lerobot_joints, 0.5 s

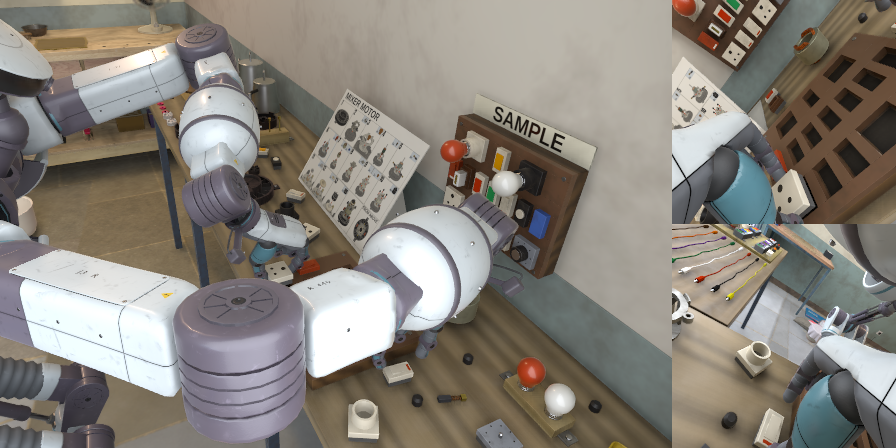R joints 139 56 -110 81 119 -114 -146, 687 -450 63, 0 1 -100, -99 13 0, 35, tips 21 20 154, 21 96 155, 9 54 93. L joints 141 3 -101 115 70 -102 104, 576 -167 75, 0 29 -96, -100 -1 0, 25, tips 22 -26 153, 22 -88 155, 9 -56 78. Torso joints 291. Camera 314 -902 686, 39 74 -54, 90 -44 4
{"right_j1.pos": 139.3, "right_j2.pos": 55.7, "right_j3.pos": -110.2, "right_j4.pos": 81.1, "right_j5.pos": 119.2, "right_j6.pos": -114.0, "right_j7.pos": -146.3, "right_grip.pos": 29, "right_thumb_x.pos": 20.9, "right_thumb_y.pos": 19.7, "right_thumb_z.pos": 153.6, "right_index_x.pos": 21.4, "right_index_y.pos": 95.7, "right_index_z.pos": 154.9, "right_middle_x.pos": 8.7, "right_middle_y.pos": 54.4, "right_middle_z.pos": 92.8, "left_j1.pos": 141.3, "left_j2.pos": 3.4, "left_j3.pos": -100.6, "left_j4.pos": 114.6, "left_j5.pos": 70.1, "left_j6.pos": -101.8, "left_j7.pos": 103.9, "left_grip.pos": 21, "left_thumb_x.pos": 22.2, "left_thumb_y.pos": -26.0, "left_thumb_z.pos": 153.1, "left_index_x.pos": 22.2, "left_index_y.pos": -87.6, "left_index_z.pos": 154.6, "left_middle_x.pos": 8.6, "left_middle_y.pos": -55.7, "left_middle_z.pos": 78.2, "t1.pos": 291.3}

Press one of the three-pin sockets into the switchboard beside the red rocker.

{"right_j1.pos": 139.3, "right_j2.pos": 55.7, "right_j3.pos": -110.2, "right_j4.pos": 81.1, "right_j5.pos": 119.2, "right_j6.pos": -114.0, "right_j7.pos": -146.3, "right_grip.pos": 30, "right_thumb_x.pos": 21.1, "right_thumb_y.pos": 19.4, "right_thumb_z.pos": 153.6, "right_index_x.pos": 21.3, "right_index_y.pos": 95.8, "right_index_z.pos": 154.9, "right_middle_x.pos": 8.6, "right_middle_y.pos": 54.1, "right_middle_z.pos": 92.6, "left_j1.pos": 140.7, "left_j2.pos": 3.8, "left_j3.pos": -101.3, "left_j4.pos": 114.7, "left_j5.pos": 68.9, "left_j6.pos": -101.1, "left_j7.pos": 103.5, "left_grip.pos": 9, "left_thumb_x.pos": 23.5, "left_thumb_y.pos": -40.1, "left_thumb_z.pos": 150.8, "left_index_x.pos": 23.7, "left_index_y.pos": -73.7, "left_index_z.pos": 151.7, "left_middle_x.pos": 8.6, "left_middle_y.pos": -55.8, "left_middle_z.pos": 78.1, "t1.pos": 291.4}
